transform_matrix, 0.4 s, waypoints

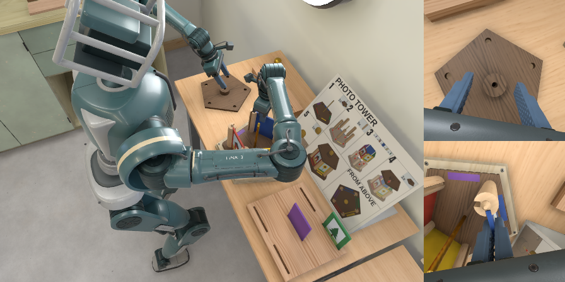R 453 -54 133, 0 0 -100, 81 59 0, 4. L 423 211 79, 39 -25 -89, -55 -84 -1, 59. Base. Camera 24 -649 1052, 20 52 -83, 93 -38 -1
right matrix: -0.586 0.811 -0.004 0.453 0.811 0.586 0.005 -0.054 0.006 -0.001 -1.000 0.133; gripper: 0.004
left matrix: 0.742 -0.546 0.390 0.423 -0.487 -0.838 -0.246 0.211 0.461 -0.008 -0.887 0.079; gripper: 0.059
base: 0.000 0.000 0.000

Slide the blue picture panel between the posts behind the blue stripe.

right matrix: -0.584 0.811 -0.002 0.454 0.811 0.584 0.006 -0.055 0.006 0.002 -1.000 0.133; gripper: 0.026
left matrix: 0.744 -0.545 0.386 0.424 -0.487 -0.838 -0.244 0.211 0.457 -0.006 -0.889 0.077
